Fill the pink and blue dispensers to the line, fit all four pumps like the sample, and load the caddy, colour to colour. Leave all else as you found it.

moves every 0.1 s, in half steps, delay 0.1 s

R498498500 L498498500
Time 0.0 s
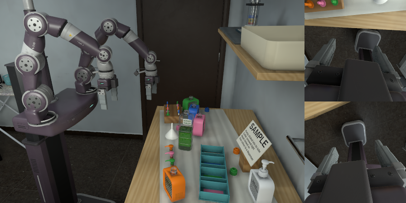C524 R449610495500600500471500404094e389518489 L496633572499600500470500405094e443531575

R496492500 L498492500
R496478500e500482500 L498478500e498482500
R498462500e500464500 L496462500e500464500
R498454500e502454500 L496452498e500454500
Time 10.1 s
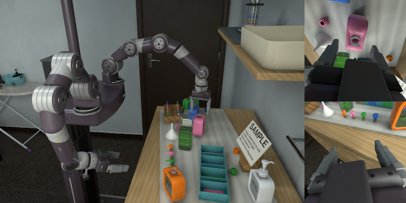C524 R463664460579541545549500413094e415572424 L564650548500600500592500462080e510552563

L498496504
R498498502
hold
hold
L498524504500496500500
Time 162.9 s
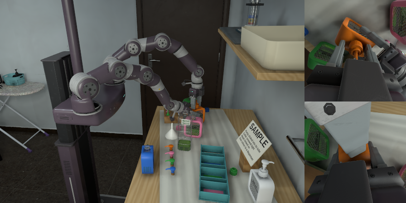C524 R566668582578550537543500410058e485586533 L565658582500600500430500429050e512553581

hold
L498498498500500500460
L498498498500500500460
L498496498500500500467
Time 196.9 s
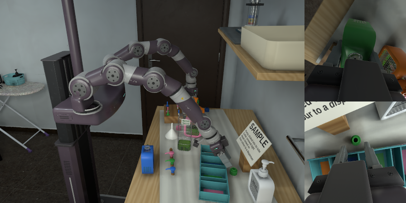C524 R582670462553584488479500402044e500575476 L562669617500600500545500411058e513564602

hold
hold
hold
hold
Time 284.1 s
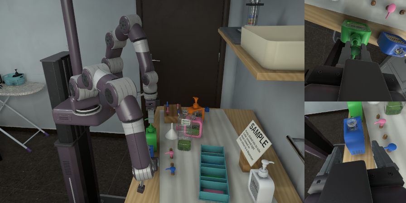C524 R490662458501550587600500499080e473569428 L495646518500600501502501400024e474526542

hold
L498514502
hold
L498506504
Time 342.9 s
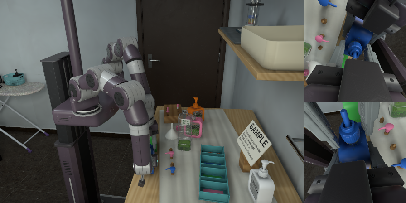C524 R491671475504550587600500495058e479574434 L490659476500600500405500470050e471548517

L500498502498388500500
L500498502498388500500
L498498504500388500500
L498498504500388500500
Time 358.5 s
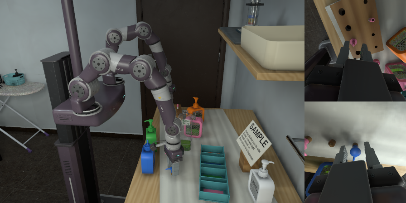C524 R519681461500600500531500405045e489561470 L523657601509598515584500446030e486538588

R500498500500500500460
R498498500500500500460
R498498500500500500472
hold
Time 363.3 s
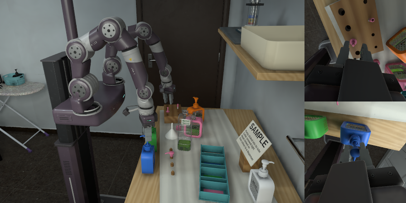C524 R491645475500600500527500404024e461525481 L524657601509598515584500446030e486538588

R496506500
R498510500
R498512500
R498512500
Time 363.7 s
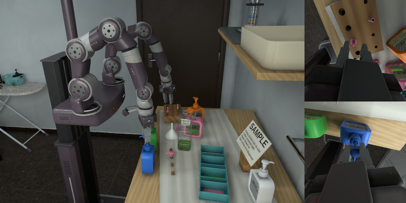C524 R491646475500600500527500404024e462525480 L523657602509598515584500446030e486538588

hold
hold
hold
R498502500
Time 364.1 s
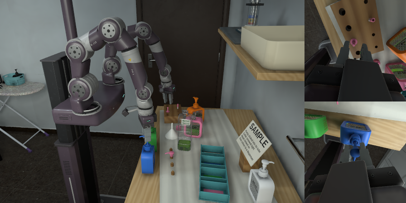C524 R491646475500600500527500404024e462525480 L523657602509598515584500446030e486538588

R498494500
R502492500
R504494500
R502500500
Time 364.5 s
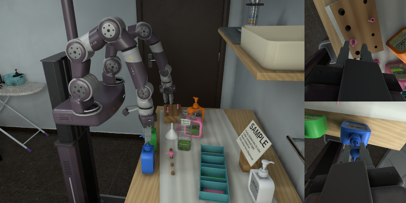C524 R491645475500600500527500404024e461525481 L523657601509598515584500446030e486538588

R500506500
R498510500
R498512500
hold
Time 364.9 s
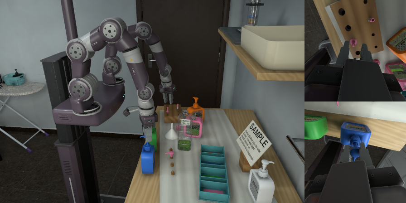C524 R492646476500600500527500404024e463525480 L523657601509598515584500446030e486538588

hold
R498506498
hold
hold
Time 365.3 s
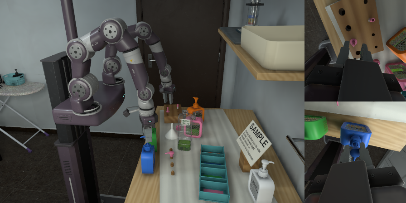C524 R492647476500600500527500404024e463526480 L523657602509598515584500446030e486538588

R498512498
R498520498
R498526498
R498530498
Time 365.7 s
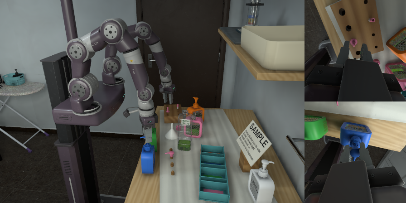C524 R492647476500600500527500404024e464526480 L523657602510598515584500446030e486538588

R498526498
hold
hold
hold
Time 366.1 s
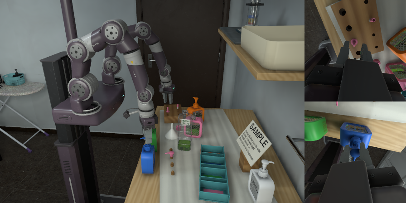C524 R492648476501600500527500404024e465527480 L523657602510598515584500446030e486538588

hold
hold
hold
hold
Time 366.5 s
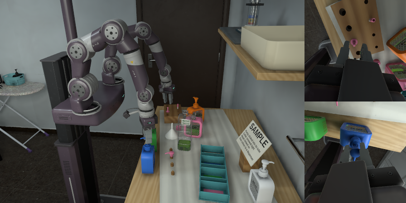C524 R492648476501600500527500404024e465527480 L523657602510598515584500446030e486538588

L498520494
L496540490
L496546492
L500540496
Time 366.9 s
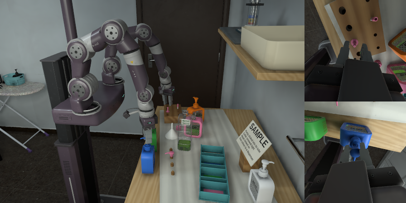C524 R492648476501600500527500404024e465527480 L522661601509598515584500446030e487542588

L502530498
L500522496
L500512496
L502506498
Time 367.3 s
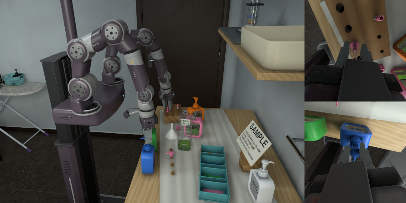C524 R492648476501600500527500404024e465527480 L522668601509598515584500446030e489548588

L502502498
hold
hold
L502500498500500500470
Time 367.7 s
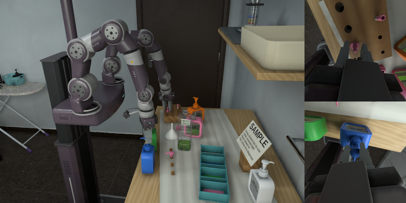C524 R492648476501600500527500404024e465527480 L522669601510598515584500446030e489549588

hold
hold
hold
hold
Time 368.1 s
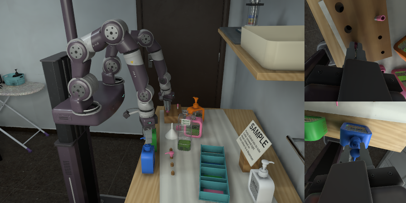C524 R492648476501600500527500404024e465527480 L522669601510598514584500446007e489549588

hold
hold
hold
L504500494
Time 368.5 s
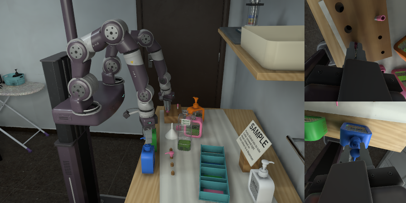C524 R492648476501600500527500404024e465527480 L522669601510598514584500446007e489549588

hold
hold
hold
hold
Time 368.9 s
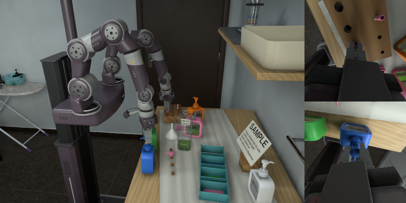C524 R492648476501600500527500404024e465527480 L522669601509598515584500446007e489549588

hold
hold
R498510498
R496502498500500500521
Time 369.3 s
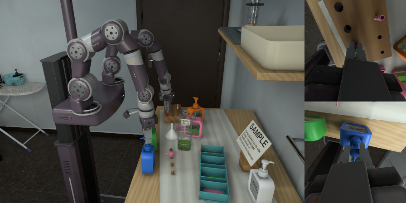C524 R492648476501600500527500404024e465527480 L522669601509598515584500446007e489549588

R496498498
hold
hold
R498496500 L502496496
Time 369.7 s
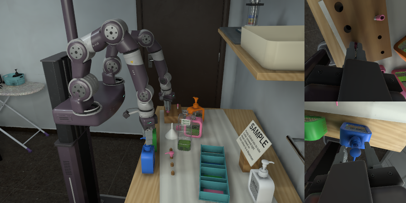C524 R492648476501600500527500404045e464527480 L522669601509598515584501446007e489549588

R500478500 L502474496
R500456498 L502444496
R498444498 L502420496
R496452498 L504408500
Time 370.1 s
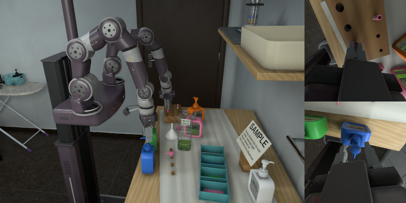C524 R492643476501600500527499404045e461524481 L522665600508599515584501446007e488544587

R496486500 L516414512
R500520500 L535426527
R502526500 L557446539
L565464545
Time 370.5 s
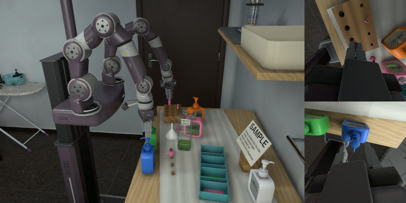C524 R491640476501600500527500404045e458521481 L526647603510598515584499446007e484532588

L561484543
L549498535
L528520521
L512534508
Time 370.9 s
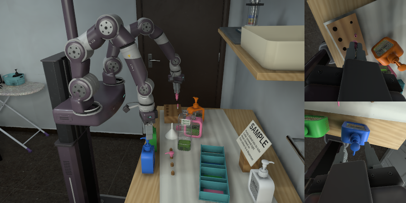C524 R492641476500600500527500404045e459522481 L539643611509599514584500446007e489534592

L502528502
hold
hold
L496498498
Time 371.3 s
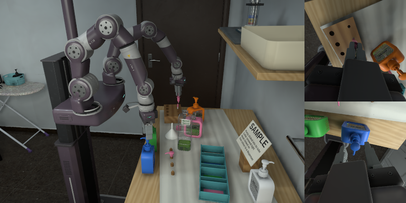C524 R492641476500600500527500404045e459522481 L541648612509598515584500446007e492538593

hold
hold
L496498500
hold
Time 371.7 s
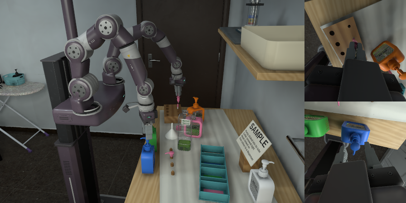C524 R492641476501600500527500404045e459522481 L541648612510598515584500446007e492538593

L496498502
hold
hold
hold
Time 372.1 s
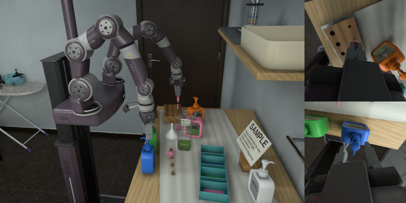C524 R492641476501600500527500404045e459522481 L541648612510598515584500446007e492537593

hold
hold
hold
L494502496
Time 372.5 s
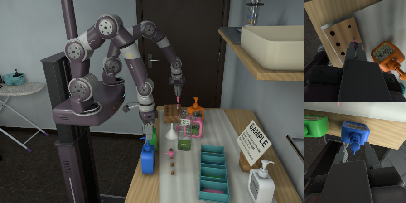C524 R492641476501600500527500404045e459522481 L541648612509598515584500446007e492537593

L492506494
L494508496
L498510498
L500510500
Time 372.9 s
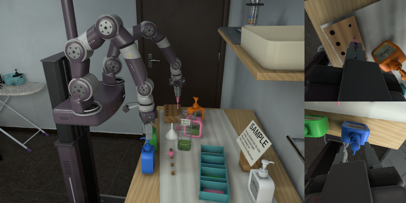C524 R492641476501600500527500404045e459522481 L540650612510598515584500446007e492538593

L498510500
L498504500
hold
hold
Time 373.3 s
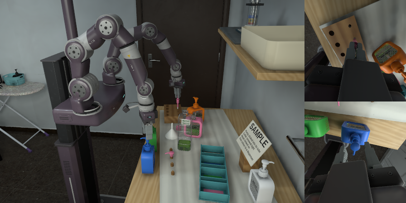C524 R492641476500600500527500404045e459522481 L540652612509598515584500446007e493539593

hold
hold
hold
L498508500
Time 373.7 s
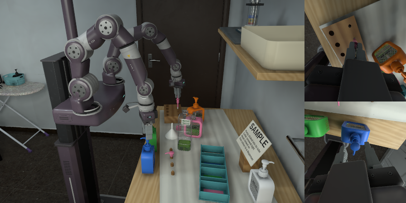C524 R492641476501600500527500404045e459522481 L540652612509598515584500446007e493539593

L498516500
L498522500
L494528498
L494530500
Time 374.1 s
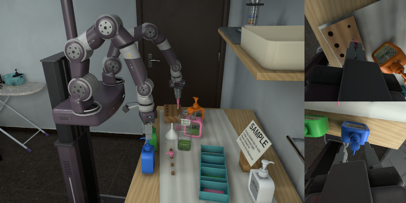C524 R492641475501600500527500404045e459522481 L540653612510598515584500446007e494541594

hold
hold
hold
hold
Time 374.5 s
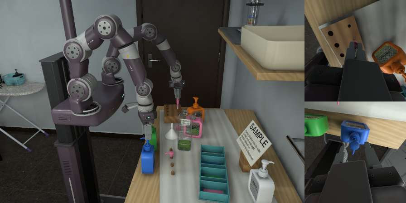C524 R491641475501600500527500404045e459522481 L540653612510598516584500446007e494541594

hold
L496514500
L496498502
L498470502
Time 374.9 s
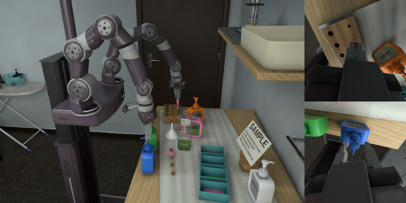C524 R491641475501600500527500404045e459522481 L540653612510598516584500446007e494541593

L496436500
L496406498
L494394494500502500500
L498392484500514500500
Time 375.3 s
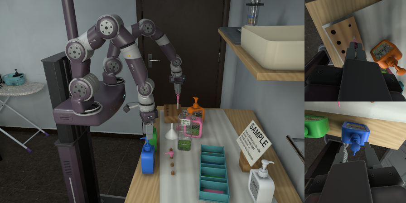C524 R492641476500600500527499404045e459522481 L540642612510598515584500446007e489533592

L505398466500530502500
L515420438500544502500
L522440412500552502500
L524458397500558500500
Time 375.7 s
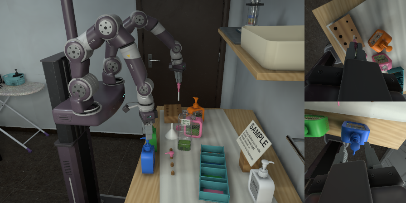C524 R492641476500600500527499404045e459522481 L542622605513598513573500431007e480523587

L524466391498560500500
L524472389498562500500
L524472389498564500500
L524472389500566500500
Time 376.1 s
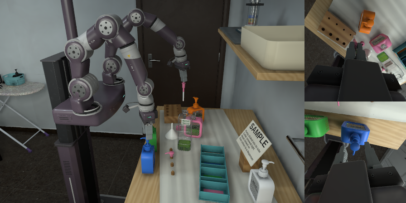C524 R492641475500600500527500404045e459522481 L547614583516598507538501408007e478520580

L524472389500564500500
L522476390498560500500
L522482394498556500500
L520502408498548500500
